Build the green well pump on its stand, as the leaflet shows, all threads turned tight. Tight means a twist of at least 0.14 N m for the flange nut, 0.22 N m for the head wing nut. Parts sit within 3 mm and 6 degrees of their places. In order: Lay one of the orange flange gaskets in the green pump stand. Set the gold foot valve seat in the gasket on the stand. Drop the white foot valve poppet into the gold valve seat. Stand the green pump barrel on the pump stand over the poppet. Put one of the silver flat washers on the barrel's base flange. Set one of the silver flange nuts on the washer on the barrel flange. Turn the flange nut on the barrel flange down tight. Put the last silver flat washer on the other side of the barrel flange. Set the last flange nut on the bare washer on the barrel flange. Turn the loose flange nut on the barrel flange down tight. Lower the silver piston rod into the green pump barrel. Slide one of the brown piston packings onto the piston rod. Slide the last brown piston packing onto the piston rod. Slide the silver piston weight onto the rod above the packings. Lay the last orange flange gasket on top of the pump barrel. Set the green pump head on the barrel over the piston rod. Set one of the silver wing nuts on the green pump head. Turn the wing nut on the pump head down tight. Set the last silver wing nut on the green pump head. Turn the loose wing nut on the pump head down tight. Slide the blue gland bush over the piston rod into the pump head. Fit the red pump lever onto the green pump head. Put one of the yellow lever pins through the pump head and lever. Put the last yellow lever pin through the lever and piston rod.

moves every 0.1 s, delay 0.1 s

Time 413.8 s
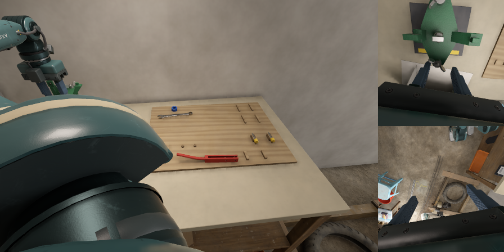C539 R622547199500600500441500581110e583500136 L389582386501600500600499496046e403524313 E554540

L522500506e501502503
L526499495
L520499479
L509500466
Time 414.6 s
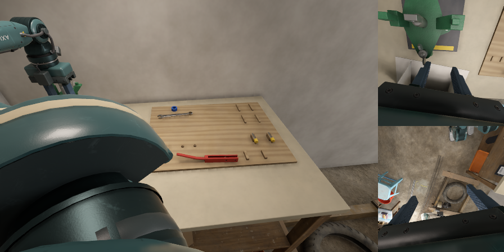C539 R622547199500600500441500581110e583500136 L395582377500600501600500495046e398521302 E554540

L480501503
L491500501
hold
hold
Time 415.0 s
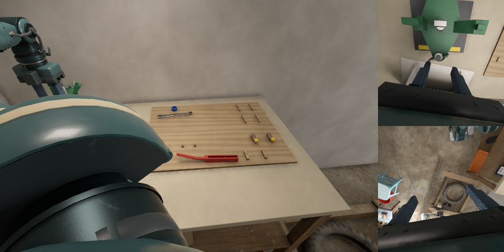C539 R622547199500600500441500581110e583500136 L389582378501600500600500496046e399522303 E554540

hold
hold
L500500502
L500500504
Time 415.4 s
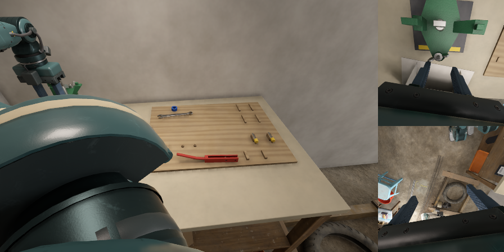C539 R622547199500600500441500581110e583500136 L389582378500600500600500496046e399522303 E554540

L500500506
L501500507
L501500507
L501500507
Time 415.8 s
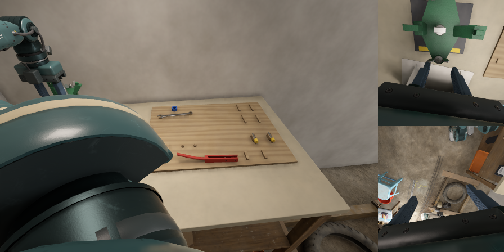C539 R622547199500600500441500581110e583500136 L389582380500600500600500496046e399522306 E554540

L500500507
L501500507
L501500507
L500500507
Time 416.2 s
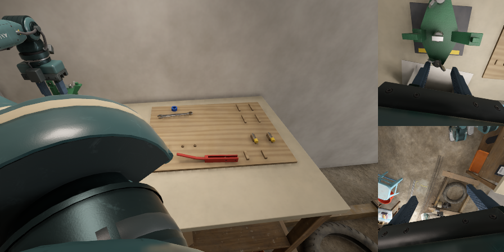C539 R622547199500600500441500581110e583500136 L389582383500600500600500496046e400523308 E554540

L500500507
L500501507
L500501507
L500500507
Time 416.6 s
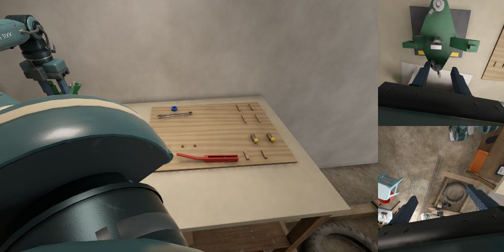C539 R622547199500600500441500581110e583500136 L389582385500600500600500496046e402524311 E554540

L500500506
L501500505
L502500504
L504500504
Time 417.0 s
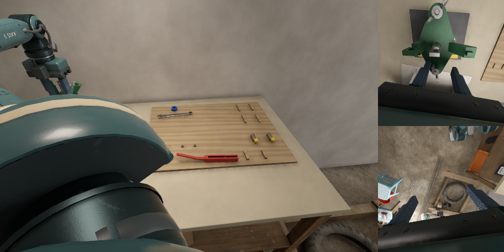C539 R622547199500600500441500581110e583500136 L389582388500600500600500496046e403524313 E554540

L505500504
L505500504
L505500504
L505500504e501503502
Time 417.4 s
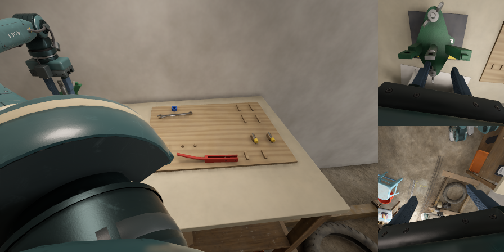C539 R622547199500600500441500581110e583500136 L391582389500600500600500496046e403524315 E554540

L506500503e500503501
L507500501e499502499
L509500500
L500500500500500500500
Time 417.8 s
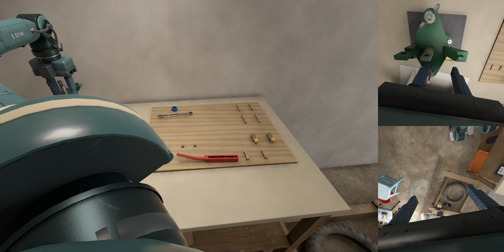C539 R623547199501600500441500581110e584500135 L392583389499600500600501496047e403525315 E554540

L499500501500500499500
hold
L500500500
hold
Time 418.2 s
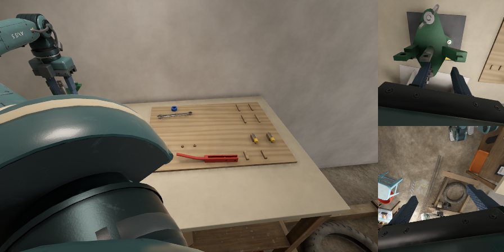C539 R622547199500600500441500581110e583500136 L392583390500600500600500496046e403525315 E554540

hold
L503500500
L505500500500501499500
L508500499
L510500499
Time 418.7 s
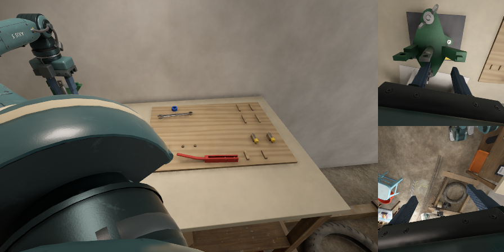C539 R623547199501600500441500581110e584500135 L393583390500600501600500495048e404525315 E554540

L511500498500500499500
L512500498
hold
L511499498
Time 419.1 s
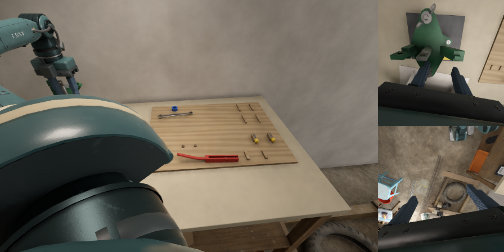C540 R623547199501600500441500581110e584500135 L394583389499600502600501495049e403524314 E554540

hold
hold
L502490500
L496479502500500497495
